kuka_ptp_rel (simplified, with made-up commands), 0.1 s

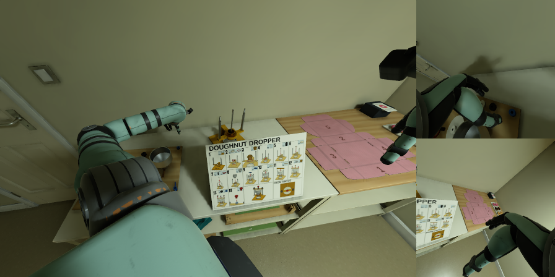R joints 137 46 -91 107 -110 92 -118, 406 11 482, 0 0 -100, 100 0 0, 81, tips 13 -10 103, 18 89 104, 3 90 105. L joints -23 74 18 104 76 -113 150, 269 658 169, 13 4 -99, 31 -95 0, 52, tips 12 -7 104, 18 -72 106, 3 -72 105. Torso joints 320. Base. Head 52 41. Camera 71 69 655, 42 59 -69, 79 -61 -4

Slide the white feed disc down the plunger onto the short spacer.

L: PTP_REL {A1 -0.82, A2 -1.29, A3 -0.38, A4 -2.56, A5 -1.58, A6 1.66, A7 -0.97}
L: GRIP(52.3)
